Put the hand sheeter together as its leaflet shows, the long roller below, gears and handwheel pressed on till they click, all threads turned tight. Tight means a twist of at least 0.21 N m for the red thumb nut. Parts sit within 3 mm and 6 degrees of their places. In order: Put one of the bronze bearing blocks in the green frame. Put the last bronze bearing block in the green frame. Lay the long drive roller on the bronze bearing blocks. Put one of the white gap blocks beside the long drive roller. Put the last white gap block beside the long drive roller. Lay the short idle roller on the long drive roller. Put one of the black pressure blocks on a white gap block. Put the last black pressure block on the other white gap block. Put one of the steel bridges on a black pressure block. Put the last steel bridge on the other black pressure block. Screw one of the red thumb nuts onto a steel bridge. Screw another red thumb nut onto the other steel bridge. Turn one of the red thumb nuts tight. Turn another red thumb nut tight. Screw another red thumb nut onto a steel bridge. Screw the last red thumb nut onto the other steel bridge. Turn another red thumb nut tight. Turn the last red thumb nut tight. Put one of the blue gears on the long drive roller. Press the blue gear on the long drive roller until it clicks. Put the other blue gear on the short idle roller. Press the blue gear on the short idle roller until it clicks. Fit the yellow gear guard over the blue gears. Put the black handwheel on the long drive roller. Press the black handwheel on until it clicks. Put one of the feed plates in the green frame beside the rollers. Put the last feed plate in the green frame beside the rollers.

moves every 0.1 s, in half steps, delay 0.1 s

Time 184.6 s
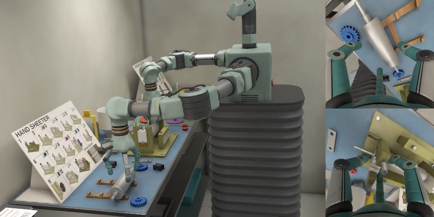C516 R477639687503600501467502406041t500464647i521512647m479513646e513578746 L452647558500600500403500523091t500554647i547473647m454473647e517578531

L504546502
L502534501
L501516503
hold
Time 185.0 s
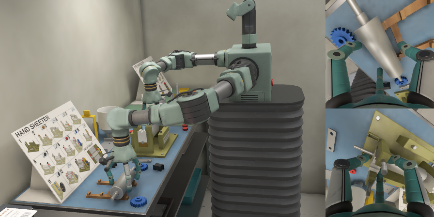C516 R477639687503600501467502406041t500464647i521512647m479513646e513578746 L452656558500600500403500523091t500554647i547473647m454473647e516582532

hold
L504496502
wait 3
Lt500479500i484509500m516509500
Lt500481502i485508501m514508501
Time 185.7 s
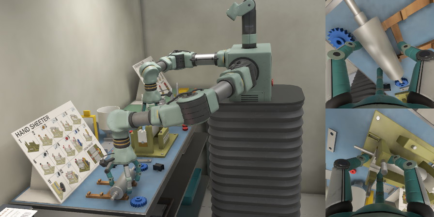C516 R477639687503600501467502406041t500464647i521512647m479513646e513578746 L452657558500600500403500523091t500554647i547473647m454473647e516582532

Lt500481501i486508500m514508500
Lt500482501i487507500m513508500
Lt500480499i487509499m513509499
Lt500478497i489509499
